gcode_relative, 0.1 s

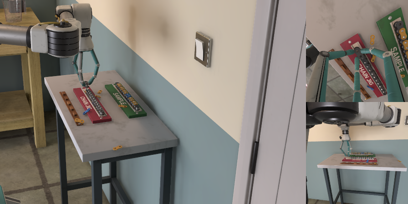R 511 -102 52, 1 -1 -100, 45 -89 1, 19, tips 0 -15 199, 16 9 200, -12 8 199. Base. Camera 13 -1834 756, 39 83 -40, 91 -41 3

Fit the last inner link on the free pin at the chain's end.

G91 G1 X0.0 Y0.1 Z-2.1 A0.0 B0.0 C-0.2 S4.0
